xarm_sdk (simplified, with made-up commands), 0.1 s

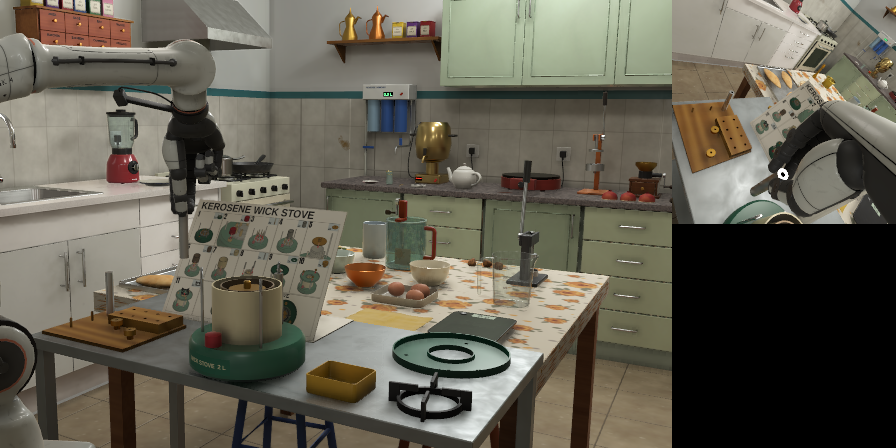R 482 -163 307, 4 2 -100, 98 21 4, 6, tips 21 51 176, 34 76 178, 9 79 177, -15 61 79, -31 60 72. Base. Camera -844 -562 483, 99 8 -15, 8 -100 1
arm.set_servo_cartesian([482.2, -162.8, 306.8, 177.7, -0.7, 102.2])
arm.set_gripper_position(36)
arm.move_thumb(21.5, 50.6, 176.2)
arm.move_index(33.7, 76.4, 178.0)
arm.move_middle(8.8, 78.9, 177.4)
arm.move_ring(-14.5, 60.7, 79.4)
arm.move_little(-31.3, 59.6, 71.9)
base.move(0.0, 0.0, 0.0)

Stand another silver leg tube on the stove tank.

arm.set_servo_cartesian([466.9, -194.8, 312.5, 178.5, -0.6, 102.1])
arm.set_gripper_position(0)
arm.move_thumb(22.5, 64.2, 171.7)
arm.move_index(31.9, 69.1, 175.2)
arm.move_middle(8.8, 72.9, 174.8)
arm.move_ring(-14.9, 61.1, 78.9)
arm.move_little(-30.7, 59.5, 71.9)
